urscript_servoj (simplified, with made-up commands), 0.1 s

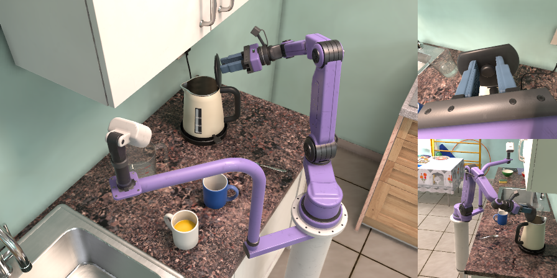R joints 21 -16 8 116 83 66 60, 507 115 1208, 36 88 -32, 93 -38 0, 31. Camera -636 565 2039, 68 -23 -69, -33 -94 -1
servoj([0.3642, -0.2754, 0.1410, 2.0238, 1.4553, 1.1472, 1.0472])
rq_move(171)

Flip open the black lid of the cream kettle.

servoj([0.3628, -0.2756, 0.1407, 2.0231, 1.4520, 1.1438, 1.0503])
rq_move(141)
